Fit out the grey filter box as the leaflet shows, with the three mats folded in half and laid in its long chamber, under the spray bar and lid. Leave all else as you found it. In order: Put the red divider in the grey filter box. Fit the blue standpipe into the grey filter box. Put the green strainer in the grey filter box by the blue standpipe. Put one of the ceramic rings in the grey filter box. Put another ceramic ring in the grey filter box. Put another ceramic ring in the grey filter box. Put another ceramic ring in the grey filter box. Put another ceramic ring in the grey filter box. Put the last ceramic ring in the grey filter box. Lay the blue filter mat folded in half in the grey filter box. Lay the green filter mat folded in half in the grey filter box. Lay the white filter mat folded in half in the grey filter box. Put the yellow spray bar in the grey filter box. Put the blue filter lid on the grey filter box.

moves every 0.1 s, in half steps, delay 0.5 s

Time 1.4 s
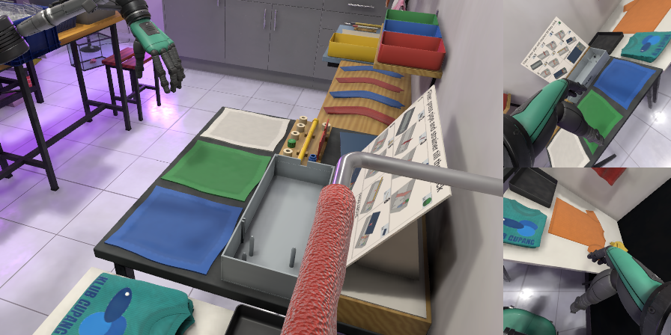C534 R372618339501600501575500434096t515488623i521606624m504606625r487607622l472604602e310566282 L444597480500600501425500566096t515512623i521394624m504394625r487393622l472396602e352580491

hold
B500501500
B500505500
L500500500 B500511500
B500517500
B500522500
B500527500
B501532500
B501537500
B501541500
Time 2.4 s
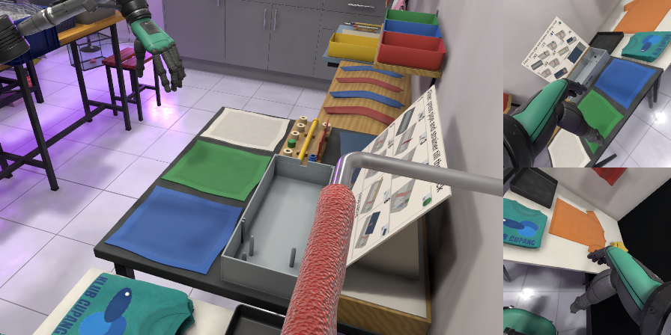C534 R373618340501600501575500434096t515488623i521606624m504606625r487607622l472604602e312566283 L445596481500600501425500566096t515512623i521394624m504394625r487393622l472396602e353580493

B500545500
B500549500
B500552500
B501554500
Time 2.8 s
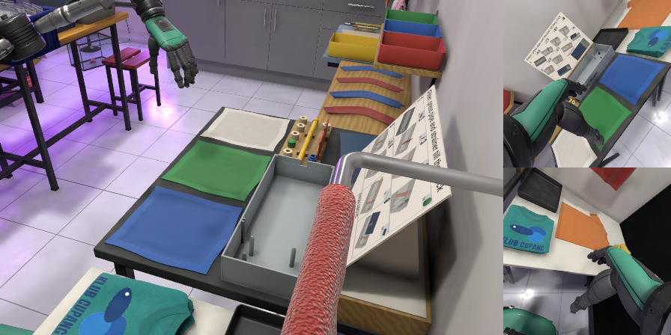C534 R380618348501600501575500434096t515488623i521606624m504606625r487607622l472604602e319566291 L452597489500600501425500566096t515512623i521394624m504394625r487393622l472396602e360580501

B501556500
B501557500
B500558500
B500559500
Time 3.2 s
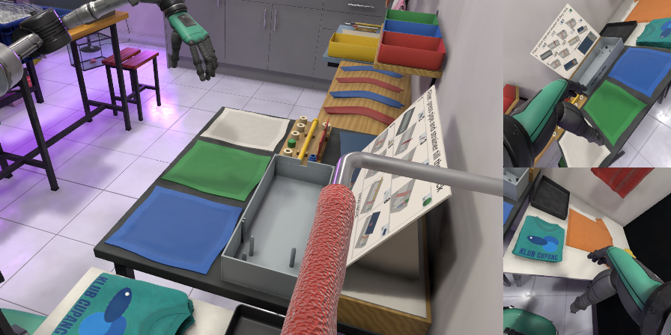C534 R392618361501600501575500434096t515488623i521606624m504606625r487607622l472604602e331566304 L465597502500600501425500566096t515512623i521394624m504394625r487393622l472396602e373580514

B500559500
B501558500
B501556500
B501554500
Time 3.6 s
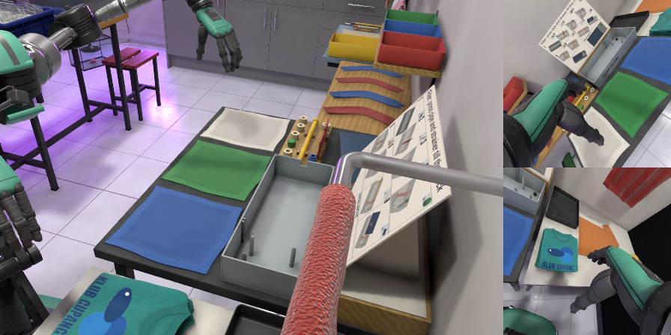C534 R408618378501600501575500434096t515488623i521606624m504606625r487607622l472604602e346566321 L480597519500600501425500566096t515512623i521394624m504394625r487393622l472396602e388580531

B500552500
B500549500
B500546500
B501542500
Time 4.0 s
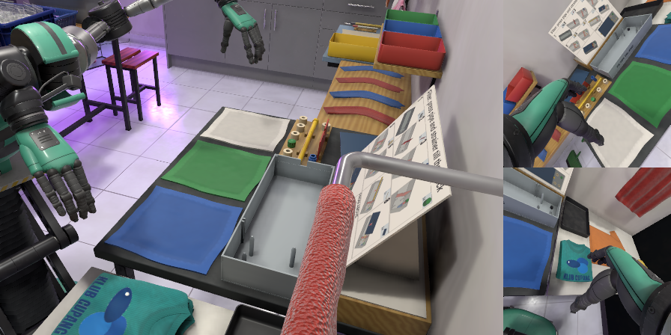C534 R426618399501600501575500434096t515488623i521606624m504606625r487607622l472604602e366566343 L498597539500600500425500566096t515512623i521394624m504394625r487393622l472396602e408580553

B501538500
B501533500
B500529500
B500524500
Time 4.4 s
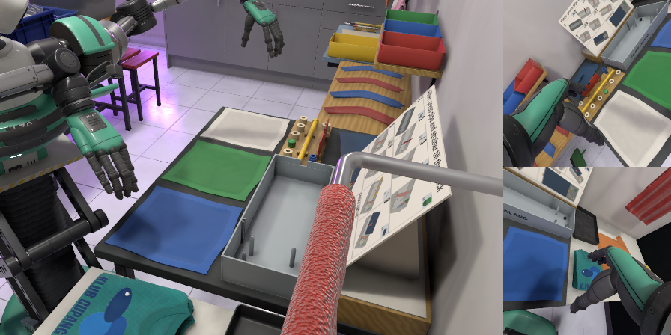C534 R440618414500600501575500434096t515488623i521606624m504606625r487607622l472604602e380566358 L512597555500600500425500566096t515512623i521394624m504394625r487393622l472396602e421580568

B500518500
B500512500
B500507500
hold
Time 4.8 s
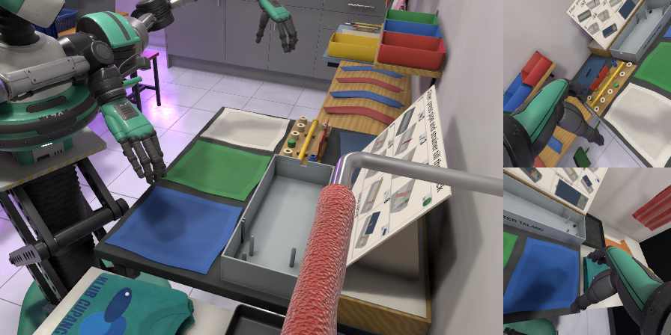C534 R449618424500600501575500434096t515488623i521606624m504606625r487607622l472604602e388566367 L522597565500600500425500566096t515512623i521394624m504394625r487393622l472396602e429580576

hold
hold
hold
hold
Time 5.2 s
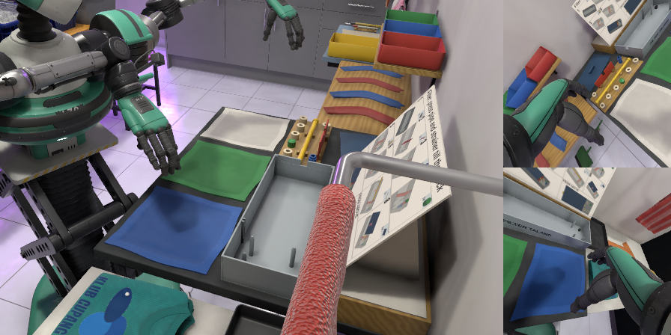C534 R455618430500600501575500434096t515488623i521606624m504606625r487607622l472604602e393566373 L527597571500600500425500566096t515512623i521394624m504394625r487393622l472396602e434580582

hold
Lr500502500
Li501500500m501500500r500520501l501508504
Li502500500m502500500r501551487l503537506
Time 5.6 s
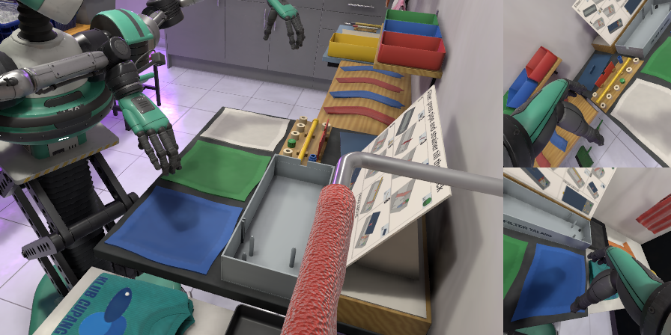C534 R455618430501600501575500434096t515488623i521606624m504606625r487607622l472604602e393566373 L527597571500600501425500566096t515512623i521394624m504394625r487393622l472396602e435580583

Li502500500r502561457l507561486
Lr502540448l506552460
Ll504524456
Lr501501488l500503475
